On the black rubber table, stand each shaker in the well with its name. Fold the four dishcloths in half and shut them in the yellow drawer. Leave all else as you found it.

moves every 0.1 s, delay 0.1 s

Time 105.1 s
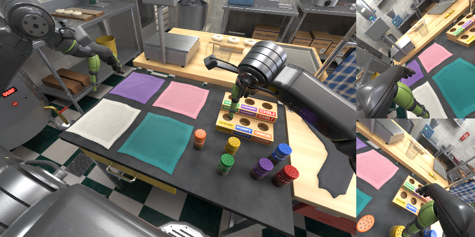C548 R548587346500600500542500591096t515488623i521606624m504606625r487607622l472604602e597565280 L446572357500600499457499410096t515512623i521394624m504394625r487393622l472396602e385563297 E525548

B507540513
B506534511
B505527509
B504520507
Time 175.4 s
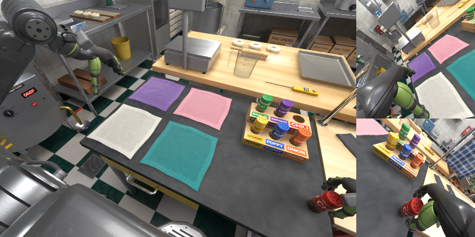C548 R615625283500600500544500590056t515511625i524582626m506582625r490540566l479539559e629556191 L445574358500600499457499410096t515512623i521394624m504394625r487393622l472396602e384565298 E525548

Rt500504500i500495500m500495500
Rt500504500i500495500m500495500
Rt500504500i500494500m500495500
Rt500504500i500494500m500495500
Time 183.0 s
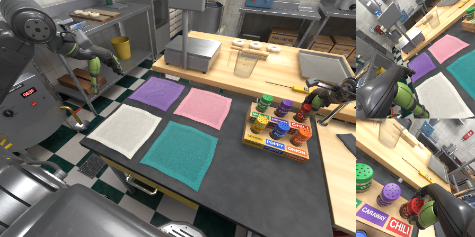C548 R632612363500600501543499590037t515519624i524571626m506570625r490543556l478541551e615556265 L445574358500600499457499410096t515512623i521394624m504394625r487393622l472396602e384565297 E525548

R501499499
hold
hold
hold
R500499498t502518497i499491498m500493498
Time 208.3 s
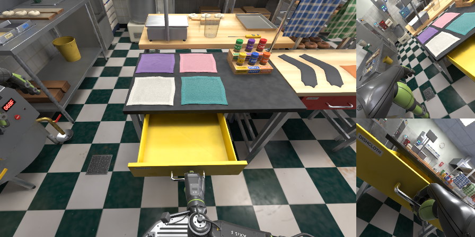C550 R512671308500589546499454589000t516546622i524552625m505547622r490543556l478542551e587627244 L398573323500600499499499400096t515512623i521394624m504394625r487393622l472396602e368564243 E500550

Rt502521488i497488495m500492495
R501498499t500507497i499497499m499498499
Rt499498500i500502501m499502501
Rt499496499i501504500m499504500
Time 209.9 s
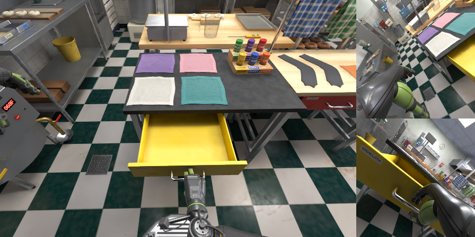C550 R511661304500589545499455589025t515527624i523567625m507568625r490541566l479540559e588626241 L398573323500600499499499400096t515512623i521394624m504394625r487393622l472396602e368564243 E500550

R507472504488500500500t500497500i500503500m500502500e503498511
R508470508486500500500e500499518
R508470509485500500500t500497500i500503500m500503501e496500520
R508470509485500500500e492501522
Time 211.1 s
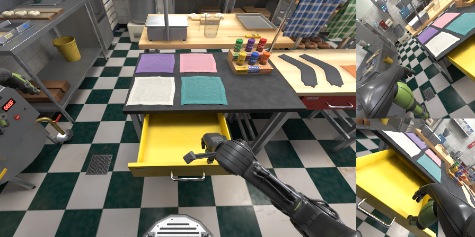C550 R531630323500600502492498600044t515518624i524576625m507576625r490540566l478539559e593619266 L398573323500600499499499400096t515512623i521394624m504394625r487393622l472396602e368564242 E500550

R524486533498498500500m500501500e514483517
R523490534499498500500
R523492536500498500500
R522493536
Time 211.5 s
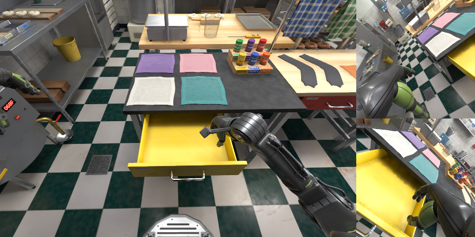C550 R540626338500600500489500599045t515517624i524577625m506577625r490540566l478539559e598612273 L398574323500600499499499400096t515512623i521394624m504394625r487393622l472396602e368565242 E500550

R522493536501499500500
R521493536501498501500
R521493535
R521492534501499500500
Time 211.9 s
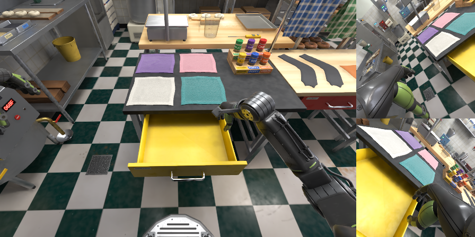C550 R549623354499600500487500599045t515517624i524577625m507577625r490540566l478539559e599607278 L398574323500600499499499400096t515512623i521394624m504394625r487393622l472396602e368565242 E500550

R520493532500499500500
R518494528500499500500
R515495524501499500500
R512495520501499500500
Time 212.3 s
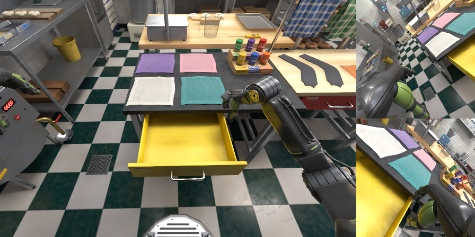C550 R557621367500600500485500599045t515517624i524577625m507577625r490540566l478539559e599603284 L398574323500600499499499400096t515512623i521394624m504394625r487393622l472396602e368565242 E500550

R511496516501499500500
R507497509
hold
hold
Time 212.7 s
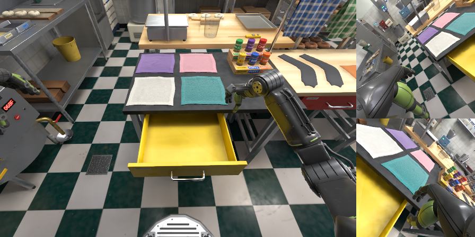C550 R559620372500600500484500599045t515517624i524577625m507577625r490540566l478539559e598601287 L398573323500600499499499400096t515512623i521394624m504394625r487393622l472396602e368565242 E500550

hold
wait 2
R500500499
hold
hold
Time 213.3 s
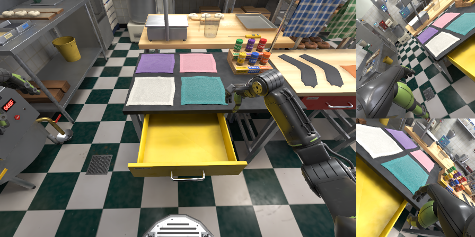C550 R559620372500600500484500599045t515517624i524577625m507577625r490540566l478539559e598601286 L398573323500600499499499400096t515512623i521394624m504394625r487393622l472396602e368565242 E500550

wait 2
Li501500500r500508501l500501501
Li502500500m501500500r500538496l502520507
Lm502500500r502562471l505552498
Li502500500r502552451l507562471
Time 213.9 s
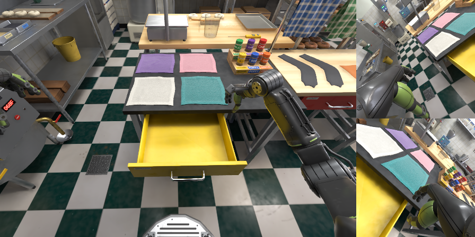C550 R559620372500600500484500599045t515517624i524577625m507577625r490540566l478539559e598601286 L398573323500600499499499400096t515512623i523395624m505394625r487435615l474422609e368565242 E500550

Lr503525452l505539452
Ll502512464
Ll500499484
hold
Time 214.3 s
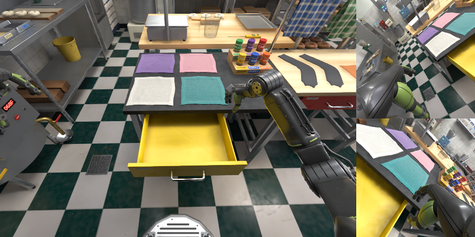C550 R559620372500600500484500599045t515517624i524577625m507577625r490540566l478539559e598601286 L398573323500600499499499400096t515512623i524395624m506394625r490460567l479461563e368565242 E500550

L501499499l500499497
L500501500500499499500r500499499l500500498
L498505502500498498500
L497511504499496496500e502512503
L497516507499495494500e504519506
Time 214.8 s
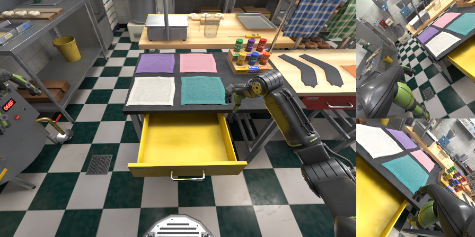C550 R559620372500600500484500599045t515517624i524577625m507577625r490540566l478539559e598601287 L397575324502600499501499400096t515512623i524395624m506394625r490460566l478461560e369567243 E500550

L497520510499494493500e505522507
L499526513498493492500e507525509
L504531515497493491500e509527512
L509534519497494490500e512529516
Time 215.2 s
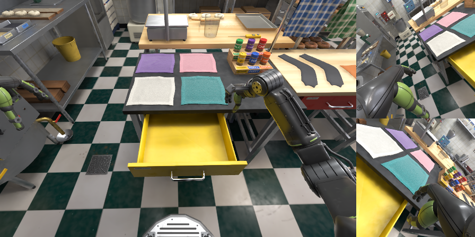C550 R559620372500600500484500599045t515517624i524577625m507577625r490540566l478539559e598601287 L397586329514599497511495401096t515512623i524395624m506394625r490460566l478461560e372578247 E500550

L516538523496495490500e515532520
L525540526496496491500e519532525
L535540528496497492500e523531530
L544538530496499493500e526528534
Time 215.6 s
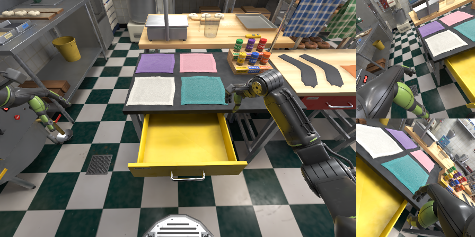C550 R559620372500600500484500599045t515517624i524577625m507577625r490540566l478539559e598601286 L406603339529595492516487402096t515512623i524395624m506394625r490460566l478461560e380592257 E500550

L553535532496501495500
L562530532496502497500
L569524530497504500500e536514543
L573517528499506502500e538507543
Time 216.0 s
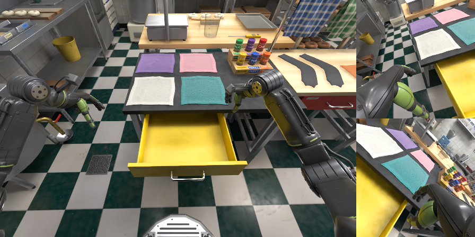C550 R559620372500600500484500599045t515517624i524577625m507577625r490540566l478539559e598601286 L430617353535592484513479403096t515512623i524395624m506394625r490460566l478461560e394600275 E500550

R501499499 L575511525501507504500e539502542
L575506521502508506500e540497541
L572501517504508508500e539493538
L567496513506508509500e538489534
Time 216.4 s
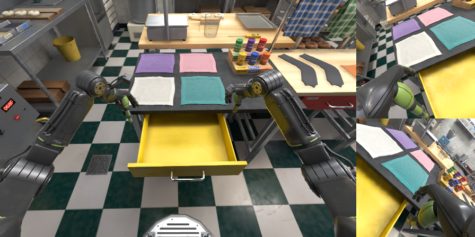C550 R559620372500600500484500599045t515517624i524577625m507577625r490540566l478539559e598601286 L462622363526595481503480402096t515512623i524395624m506394625r490460566l478461560e410599292 E500550

L561493510507508509500e536487530
L555491508508507509500e534485526
L547491505508506509500e531485521
L539491503508505508500e527486517
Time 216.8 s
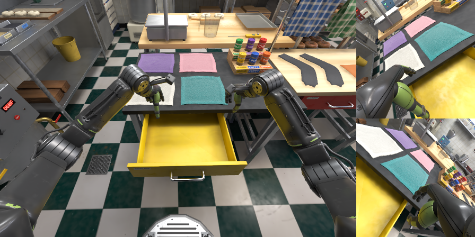C550 R559620372500600500484500599045t515517624i524577625m507577625r490540566l478539559e598601286 L487620368511599489494490401096t515512623i524395624m506394625r490460566l478461560e425593304 E500550

L531492502507505506500e522488513
L523493501506504505500e517489510
L516493501505503504500e512491507
L509496500
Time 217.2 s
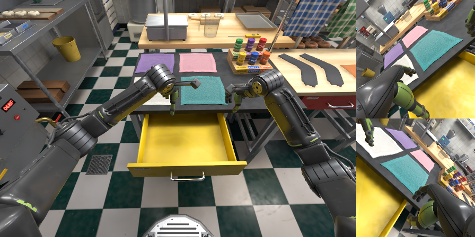C550 R559620372500600500484500599045t515517624i524577625m507577625r490540566l478539559e597601286 L500617370501600499488499401096t515512623i524395624m506394625r490460566l478461560e432588308 E500550

hold
hold
hold
L499498499
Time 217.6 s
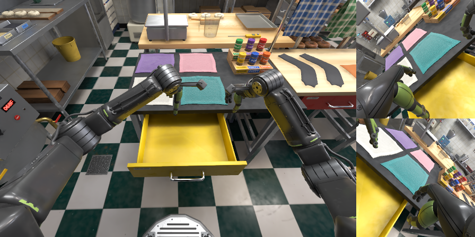C550 R559620372500600500484500599045t515517624i524577625m507577625r490540566l478539559e597601286 L501616370500600500487500401096t515512623i524395624m506394625r490460566l478461560e433588308 E500550

hold
L499497498
L498497498
hold
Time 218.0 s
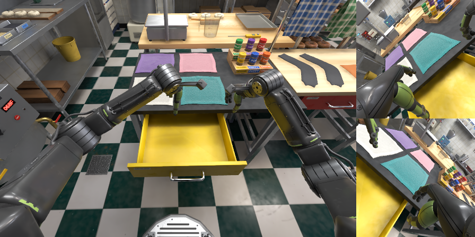C550 R559620372500600500484500599045t515517624i524577625m507577625r490540566l478539559e597601286 L501616370500600500487500401096t515512623i524395624m506394625r490460566l478461560e433588308 E500550

hold
hold
B501500500
B507500500
B517500501
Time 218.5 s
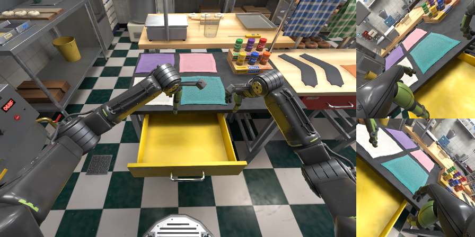C550 R559620372500600501484499599045t515517624i524577625m507577625r490540566l478539559e597601287 L501615370500600500487500401096t515512623i524395624m506394625r490460566l478461560e433588309 E500550

B528500501
B537499501
B544499501
B548499501
